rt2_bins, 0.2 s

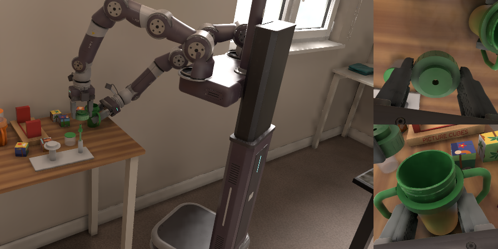R 506 283 43, 29 87 -40, 95 -32 0, 50. L 473 372 99, 1 1 -100, -43 -90 -1, 58. Base. Camera -596 1340 804, 45 -77 -45, -83 -55 12

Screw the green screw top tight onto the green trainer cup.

0 128 128 128 128 128 128 147 136 103 155 127 128 163 112 128 128 128
